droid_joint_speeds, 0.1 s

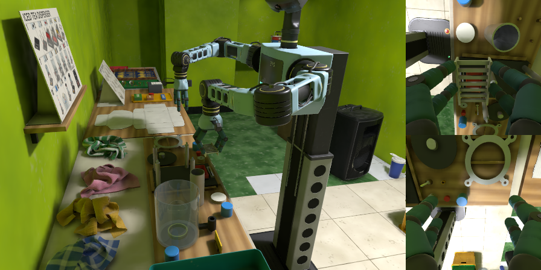R joints 100 77 -104 116 -90 85 -50, 415 -325 1022, 0 0 -100, -1 -100 0, 96, tips 19 -56 132, 19 56 132, -19 56 132, -19 -56 132. L joints 87 43 -95 121 -96 85 82, 378 110 994, 0 1 -100, 100 5 0, 45, tips 18 30 131, 19 -31 131, -19 -30 131, -19 30 131. Torso joints 774. Base. Camera 640 1082 1484, -21 -89 -40, -97 23 2

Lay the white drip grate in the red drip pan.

[0.00, 0.00, 0.00, 0.00, 0.00, 0.00, 0.00, 0.14, 0.000, 0.000, 0.000, 0.000, 0.000, 0.000, 0.000, 0.000, 0.000, 0.000, 0.000, 0.000, -0.08, -0.79, 0.01, -0.54, -0.07, -0.01, 0.17, 0.74, 0.000, 0.000, 0.000, 0.000, 0.000, 0.000, 0.000, 0.000, 0.000, 0.000, 0.000, 0.000, 0.000, 0.000, 0.000, 0.00]
